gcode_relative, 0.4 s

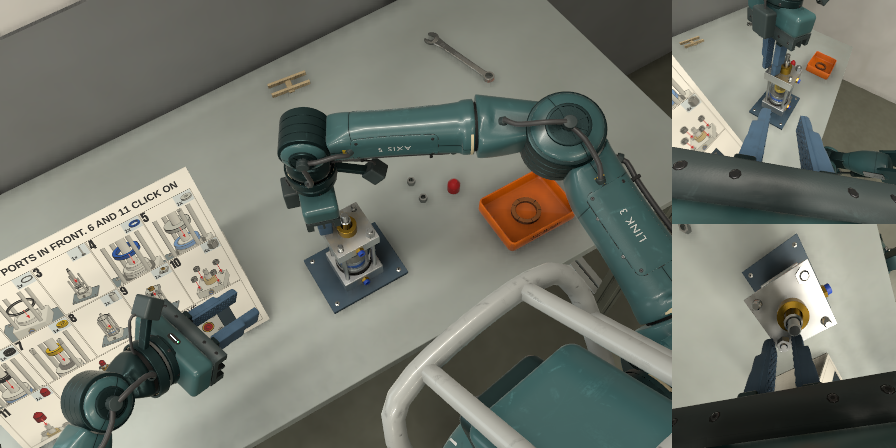R 516 15 154, 1 1 -100, -95 30 -1, 18. L 418 180 228, 31 -83 -47, -94 -35 -1, 30. Base. Camera 43 138 1019, 46 -14 -88, -47 -88 -11

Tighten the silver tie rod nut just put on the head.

T1 G91 G1 X0.1 Y0.0 Z11.0 A0.0 B0.0 C7.4 S18.2
